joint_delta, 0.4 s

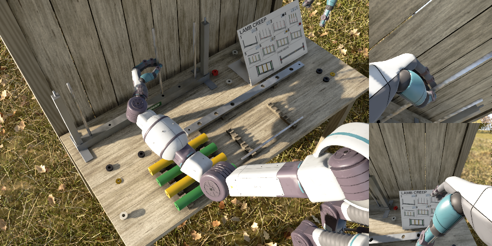R joints 130 86 -85 127 74 -66 79, 637 -362 432, 19 42 -89, 91 -42 0, 119, tips 21 -14 152, 30 130 154, 6 130 154. L joints 70 22 -5 60 101 -54 14, 975 240 269, 12 -99 -1, -99 -12 -1, 6, tips 21 -43 153, 34 -70 154, 8 -70 155. Torso joints 421. Base. Camera -1 826 1326, 49 -36 -80, -63 -78 -4

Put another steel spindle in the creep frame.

R500501500501500500500500t500500500i500500500m500500500 L503487503474503499467494t501483495i499508497m500508496
